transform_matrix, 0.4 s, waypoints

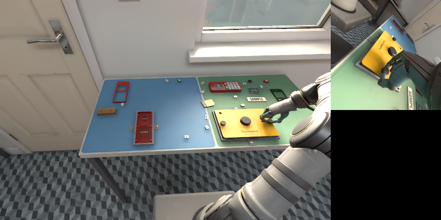R 386 -272 820, 0 0 -100, 17 99 0, 7, tips 14 25 90, 15 51 91, 5 37 59. Base. Head -3 48. Camera 18 153 1327, 67 -4 -74, -5 -100 0
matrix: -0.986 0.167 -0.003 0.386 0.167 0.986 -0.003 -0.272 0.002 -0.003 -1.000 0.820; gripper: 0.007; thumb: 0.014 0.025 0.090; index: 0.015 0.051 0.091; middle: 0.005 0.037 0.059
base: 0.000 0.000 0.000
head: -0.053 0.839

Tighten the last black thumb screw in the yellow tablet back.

matrix: -0.346 0.938 -0.005 0.386 0.938 0.346 0.001 -0.274 0.003 -0.005 -1.000 0.821; gripper: 0.000; thumb: 0.015 0.035 0.086; index: 0.017 0.042 0.087; middle: 0.005 0.037 0.055
head: -0.056 0.839
